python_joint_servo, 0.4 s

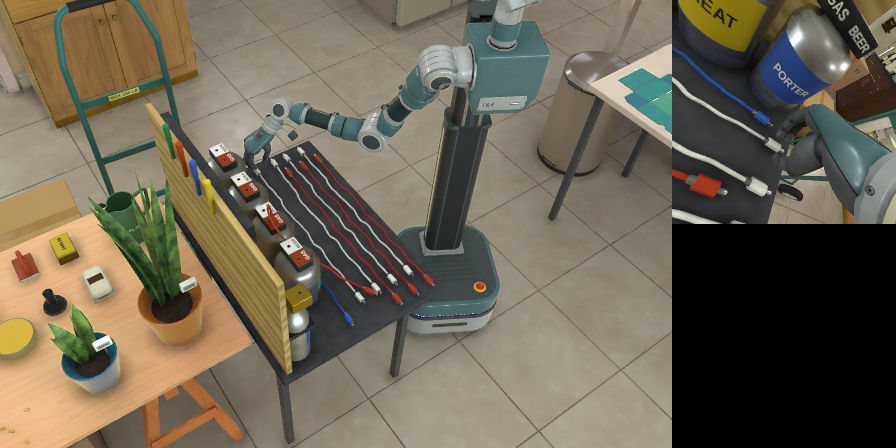R joints -13 23 117 68 30 -69 -59, -101 -701 744, -7 -4 -100, 48 -88 1, 23, tips 15 28 124, 24 66 125, 7 66 125, -10 40 66, -21 39 60. Torso joints 736. Base. Camera 1500 -564 2334, -64 5 -77, 7 100 1
arm.servo_j([-0.221, 0.400, 2.044, 1.186, 0.526, -1.204, -1.038])
arm.gripper.move(0.023)
arm.move_thumb(0.015, 0.028, 0.124)
arm.move_index(0.024, 0.066, 0.125)
arm.move_middle(0.007, 0.066, 0.125)
arm.move_ring(-0.010, 0.040, 0.066)
arm.move_little(-0.021, 0.039, 0.060)
torso.move(0.736)
base.move(0.000, 0.000, 0.000)

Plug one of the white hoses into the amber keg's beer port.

arm.servo_j([-0.222, 0.402, 2.036, 1.178, 0.521, -1.195, -1.042])
